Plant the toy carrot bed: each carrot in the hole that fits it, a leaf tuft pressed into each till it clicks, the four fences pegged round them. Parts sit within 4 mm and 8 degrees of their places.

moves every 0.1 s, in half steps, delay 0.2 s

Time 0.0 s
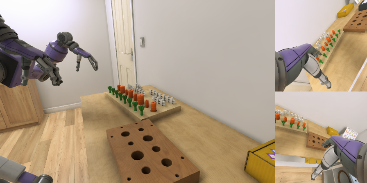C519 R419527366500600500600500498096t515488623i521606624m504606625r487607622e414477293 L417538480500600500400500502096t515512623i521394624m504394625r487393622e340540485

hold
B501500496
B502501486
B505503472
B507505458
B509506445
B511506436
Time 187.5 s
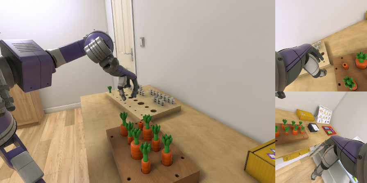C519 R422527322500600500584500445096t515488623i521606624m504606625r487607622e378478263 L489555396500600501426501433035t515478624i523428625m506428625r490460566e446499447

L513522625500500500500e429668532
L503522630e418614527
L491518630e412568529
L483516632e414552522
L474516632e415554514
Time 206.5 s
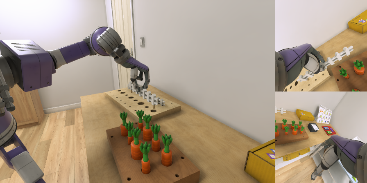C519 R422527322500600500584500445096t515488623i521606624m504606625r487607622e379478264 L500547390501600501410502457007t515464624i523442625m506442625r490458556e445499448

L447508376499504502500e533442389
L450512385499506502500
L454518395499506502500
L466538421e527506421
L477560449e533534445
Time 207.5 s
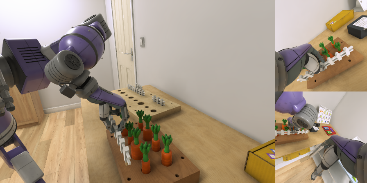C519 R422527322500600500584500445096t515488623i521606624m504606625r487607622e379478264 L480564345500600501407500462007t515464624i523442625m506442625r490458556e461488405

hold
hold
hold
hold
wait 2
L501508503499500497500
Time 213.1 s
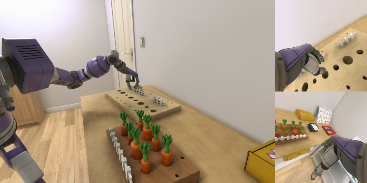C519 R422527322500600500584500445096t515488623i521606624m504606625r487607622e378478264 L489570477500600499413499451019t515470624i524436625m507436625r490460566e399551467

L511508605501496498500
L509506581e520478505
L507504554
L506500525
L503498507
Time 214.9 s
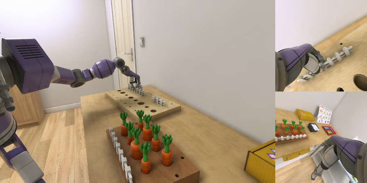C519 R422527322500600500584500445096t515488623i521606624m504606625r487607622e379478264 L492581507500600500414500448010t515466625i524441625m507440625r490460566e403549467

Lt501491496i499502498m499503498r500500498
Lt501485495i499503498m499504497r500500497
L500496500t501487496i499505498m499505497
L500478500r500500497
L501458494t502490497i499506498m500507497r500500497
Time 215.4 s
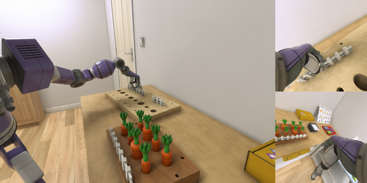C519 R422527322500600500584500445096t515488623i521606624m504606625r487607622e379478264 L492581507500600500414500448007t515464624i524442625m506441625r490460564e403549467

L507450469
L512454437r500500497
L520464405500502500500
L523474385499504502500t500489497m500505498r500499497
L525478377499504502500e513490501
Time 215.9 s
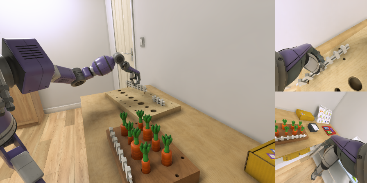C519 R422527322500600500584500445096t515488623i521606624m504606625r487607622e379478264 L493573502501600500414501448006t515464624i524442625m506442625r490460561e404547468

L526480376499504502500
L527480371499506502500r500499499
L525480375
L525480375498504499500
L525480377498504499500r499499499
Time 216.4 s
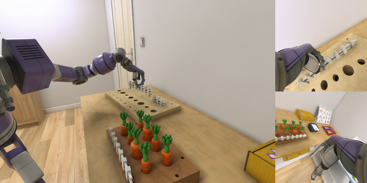C519 R422527322500600500584500445096t515488623i521606624m504606625r487607622e379478264 L500566468500600500412500452006t515464624i524442625m507442625r490459557e409545468

L526480373500504500500
L526480373500504500500
L525480375497504501500
L525478375497504501500
L524480376500504500500
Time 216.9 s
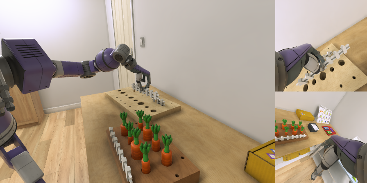C519 R422527322500600500584500445096t515488623i521606624m504606625r487607622e379478264 L506561435500600501411501454006t515464624i524442625m507442625r489457556e424534465

L525480377500504500500
L525480377498506499500
L525480377e568428419
L525478375498504499500e562434409
L524482376499504502500e555440402
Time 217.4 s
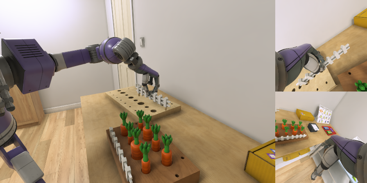C519 R422527322500600500584500445096t515488623i521606624m504606625r487607622e379478264 L513555401500600501409500458006t515464624i524442625m507442625r489457556e444511451

L524482384500506500500e546452401
L521494393
L516522416498502499500
L511550443498502499500
L506572471
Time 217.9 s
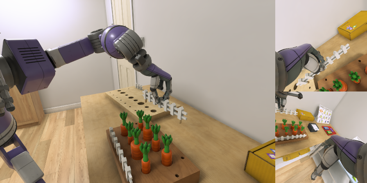C519 R422527322500600500584500445096t515488623i521606624m504606625r487607622e379478264 L519551369499600501408500461006t515464624i524442625m507442625r489457556e459497425

L503578490
L500566500
L499546502
L499524502
L500508500
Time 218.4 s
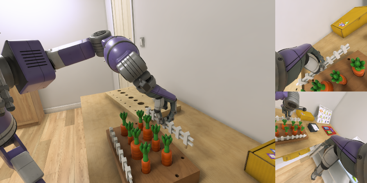C519 R422527322500600500584500445096t515488623i521606624m504606625r487607622e379478264 L521568362500600500408500462006t515464624i524442625m507442625r489457556e463501417

hold
hold
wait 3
L500504500500512500500
L500508500501522498500
L500510500501518498500
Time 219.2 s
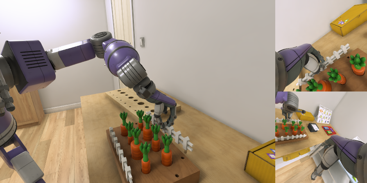C519 R422527322500600500584500445096t515488623i521606624m504606625r487607622e378478264 L521571362500600500407500462006t515464624i524442625m507442625r489457556e463502417

L500510500500506500500
L500514500
L500516500
L500518500
L500518500
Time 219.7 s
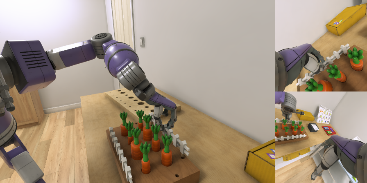C519 R422527322500600500584500445096t515488623i521606624m504606625r487607622e378478264 L521574362500600500404500472006t515464624i524442625m507442625r489457556e463503419

L500516500
L500514500
L500510500
hold
hold
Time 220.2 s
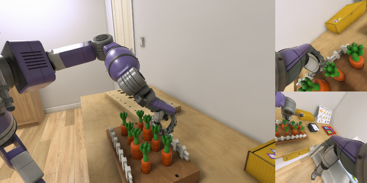C519 R422527322500600500584500445096t515488623i521606624m504606625r487607622e378478264 L521579362500600500404500472006t515464624i524442625m507442625r489457556e463505418

Lt500495498i499503499m500503499
Lt499500500i500500501m500501500
Lt500501500i500499500m500499500
Lt500501500i500498500m500498500
Lt500502500i500497500m500497500
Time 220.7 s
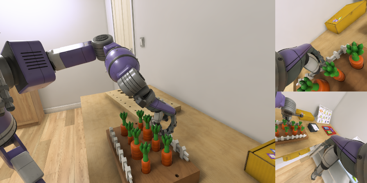C519 R422527322500600500584500445096t515488623i521606624m504606625r487607622e378478264 L521579362500600500404500472008t515465624i524442626m507441625r489457556e463505418

Lt500502500i500497500m500497500
Lt500503500i500497500m500497500
Lt500503500r500501503
Li500498500r500501505
Lr500501506
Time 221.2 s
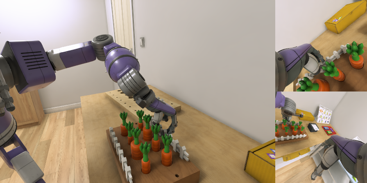C519 R422527322500600500584500445096t515488623i521606624m504606625r487607622e378478264 L521579362500600500404500472015t515468624i524438625m507437625r489457556e463505418

Lr501501506
Lr501501505
L500488500
L500466500e497496510
L501446505r500500501
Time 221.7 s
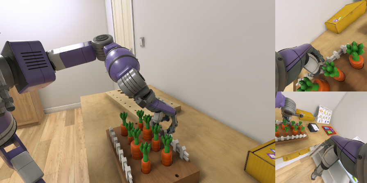C519 R422527322500600500584500445096t515488623i521606624m504606625r487607622e378478264 L521579362500600500404500472018t514469624i524437625m507437625r490459565e463505418

L502432520500498500500
L504442551500496500500
L505478592500492500500
L509504625500488500500
L509514635500488500500
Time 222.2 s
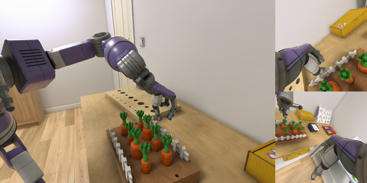C519 R422527322500600500584500445096t515488623i521606624m504606625r487607622e379478264 L521565369501600500404501470018t514469624i524437625m507437625r490460566e461502424

L507514631500490500500
L506512628500490500500
L509512627502488501500
L510514630502488501500
L508514629500488500500
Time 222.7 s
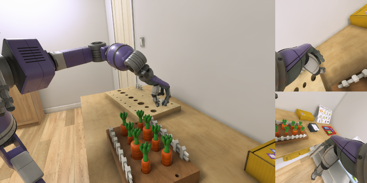C519 R422527322500600500584500445096t515488623i521606624m504606625r487607622e378478263 L524568404501600500408500461018t514469624i524437625m507437625r490460566e449510447

L508512629500488500500
L509510620500490500500
L508510606500490500500
L505508587503492499500
L504506563503494499500
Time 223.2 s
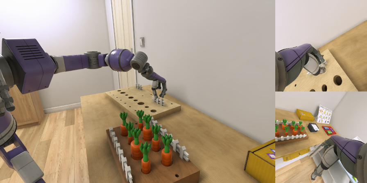C519 R422527322500600500584500445096t515488623i521606624m504606625r487607622e378478263 L526572437500600499413500451018t514469624i524437625m507437625r490460566e437522459

L502504536
L501502514500498500500
L501500503
hold
hold
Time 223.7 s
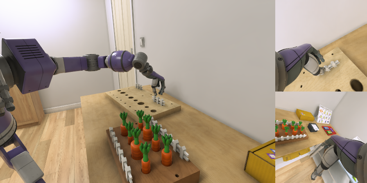C519 R422527322500600500584500445096t515488623i521606624m504606625r487607622e378478264 L526573449500600500415500448018t514469624i524437625m507437625r490460566e433526461

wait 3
L500518500
L500536500t501497500i499503500m500503500
L500540500t501495500i499505500m500505500
L500534500i500505500
L500522500t500495500i500505500m500505500
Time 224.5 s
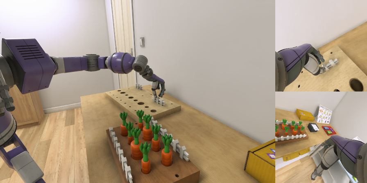C519 R422527322500600500584500445096t515488623i521606624m504606625r487607622e379478264 L526578449500600500415500448015t515468624i524438625m507438625r490460566e433526461

Lt500501500i500505500m500503500
Lt500497499i500501499m499501499
Lt501491497i499502498m499502498r500500498
Lt501486496i499503498m499504498r500500497
Lt501487496i499505498m500505498
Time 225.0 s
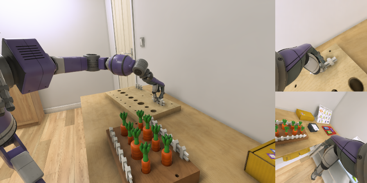C519 R422527322500600500584500445096t515488623i521606624m504606625r487607622e379478264 L527581449500600500415500448009t515467625i524442625m506442625r490460566e434526460

Lr500500497
Li499506498r500500497
L500496500
L500476500r500500497
L500456496500502500500
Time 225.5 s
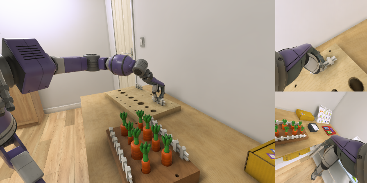C519 R422527322500600500584500445096t515488623i521606624m504606625r487607622e379478264 L526581449500600500415500448007t515464624i524442625m506441625r490459561e434526461

L497448475500510500500
L494452447500520500500m499506497r500499498
L493460416500534500500
L490466389500544500500
L489470379500546500500t501490497r500499498
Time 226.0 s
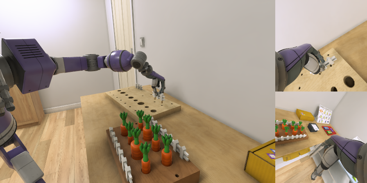C519 R422527322500600500584500445096t515488623i521606624m504606625r487607622e379478264 L526570441500600500410500457007t515464624i524442625m506442625r490459558e433526461

L488470373500548500500
L488470373500548500500
L488470373499548502500
Re498500499 L490470374499548502500e537460466
L489470376497548501500
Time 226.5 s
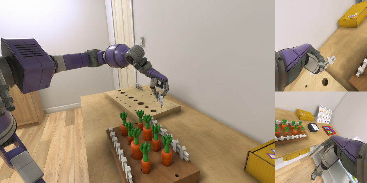C519 R422527322500600500584500445096t515488623i521606624m504606625r487607622e379478264 L523562409501600501400501499007t515464624i524442625m506442625r490458556e438519457

L488470373497548501500
L489466376498546499500t501491497m500504498r499499500
L489470379500548500500t501489496m500505498
L489470376500548500500t500491497m501504498e541460433
L490470377498546499500t500493498i499505499m501504499e538468430
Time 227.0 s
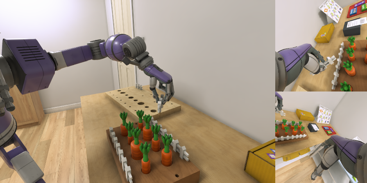C519 R422527322500600500584500445096t515488623i521606624m504606625r487607622e378478264 L520554375500600500409500542007t515464624i524442625m506442625r490457556e449508446

L489468376497548501500m500503499e539474421
L489468376500548500500t500492498m500504499
L490470382500546500500
L490474389498546499500t501490497
L490482400498544499500t501489497i499505498m499505498
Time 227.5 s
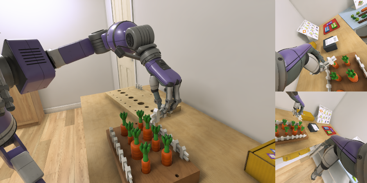C519 R422527322500600500584500445096t515488623i521606624m504606625r487607622e378478264 L517546342500600501436499577008t515465624i524442625m507442625r489457556e459498425

L494506421498532499500t501489496i499506498
L494532440498520499500
L496560467500510500500
L499580486t501493498i499504498m500504498
L502592497
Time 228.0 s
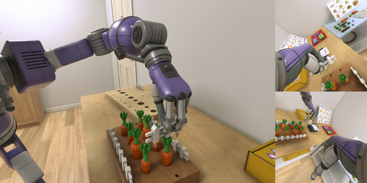C519 R422527322500600500584500445096t515488623i521606624m504606625r487607622e378478264 L514547320500600500462500592007t515464624i524442625m506442625r489457556e465499405

L500590500
L499574502m500503499
L499554502
L500526500
L500508500
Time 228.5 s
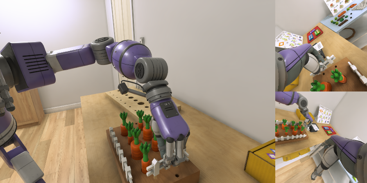C519 R422527322500600500584500445096t515488623i521606624m504606625r487607622e378478264 L514569319500600501463500593007t515464624i524442625m506442625r489457556e467508403

hold
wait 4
L499508502499514497500
L497516501500526493500
L499520502500520496500
L500518500
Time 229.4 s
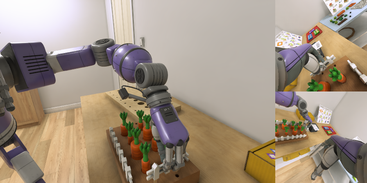C519 R422527322500600500584500445096t515488623i521606624m504606625r487607622e378478264 L514572319501600500466500594007t515464624i524442625m506442625r489457556e467510403

L500520500
L500522500
L500520500
L500514500
L500508500
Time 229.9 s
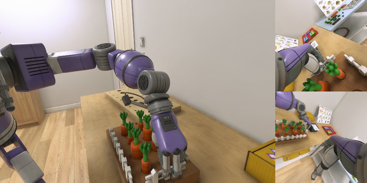C519 R422527322500600500584500445096t515488623i521606624m504606625r487607622e378478264 L514577320503600500475501597007t515464624i524442625m506442625r489457556e468514403

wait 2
Lt500496499i499502500m500502499
Lt500499500i500500501m500500501
Lt500501500i500499500m500499500
Lt500502500i500498500m500498500
L500502500t500502500i500498499m500498499
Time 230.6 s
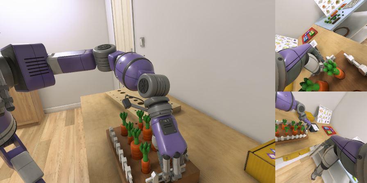C519 R422527322500600500584500445096t515488623i521606624m504606625r487607622e378478264 L514579319503600500475501597009t515465624i524442626m506441626r489457556e468514402

Lt500503500i500497500m500497500
Lt500503500m500496500r500501501
Li500498500r500501505
Li500498500r501503506
Lt500501500r501502507
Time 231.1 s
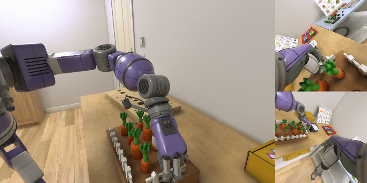C519 R422527322500600500584500445096t515488623i521606624m504606625r487607622e378478264 L514579320503600500475501597016t515469624i524438625m506437625r489457556e468515402

Lr500501505
Lr500500504
L500488500
L500468500
L500440504
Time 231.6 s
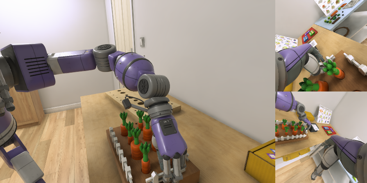C519 R422527322500600500584500445096t515488623i521606624m504606625r487607622e378478264 L514579320503600500475501597018t515470624i524437625m506436625r490460565e468515402

L499416513
L497410536
L495418565500496500500
L495442586500484500500e477478584
L493472589500470500500e472488588
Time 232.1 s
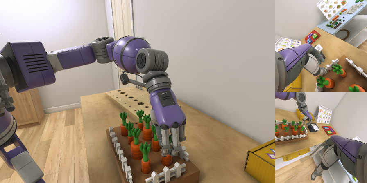C519 R422527322500600500584500445096t515488623i521606624m504606625r487607622e378478264 L514560325503600500474501597018t515470624i524437625m506436625r490460566e466507407

L492494598499462502500e465500596
L491506614499462502500e456510602
L490512628501464503500e449522603
L488514631502466501500e442534598
L490514632500466500500e437544593
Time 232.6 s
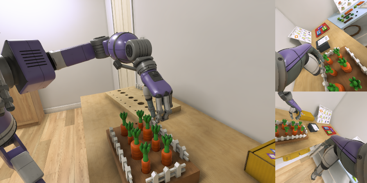C519 R422527322500600500584500445096t515488623i521606624m504606625r487607622e378478264 L512556352503600500448502585018t515470624i524437625m506436625r490460566e458505432

L488514631499466502500e433554583
L490514632501466503500
L491512630502466501500
L490512632502466501500
L490512632502466501500e426556544
